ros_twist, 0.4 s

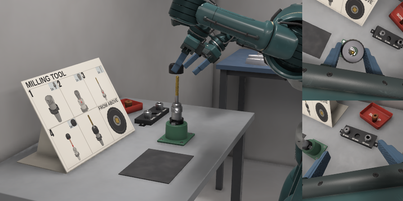R 481 -244 200, 63 44 -64, 58 -82 0, 110. L 451 30 261, 49 10 -86, 19 -98 -1, 49. Base. Camera -47 1546 599, 35 -90 -28, -93 -36 0

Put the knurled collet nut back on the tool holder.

right_twist: {linear: {x: 0.000, y: 0.000, z: 0.000}, angular: {x: 0.00, y: 0.00, z: 0.00}}
right_gripper: {position: 0.110}
left_twist: {linear: {x: -0.002, y: -0.012, z: -0.100}, angular: {x: -0.01, y: -0.01, z: 0.61}}
left_gripper: {position: 0.038}
cmd_vel: {linear: {x: 0.000, y: 0.000}, angular: {z: 0.000}}
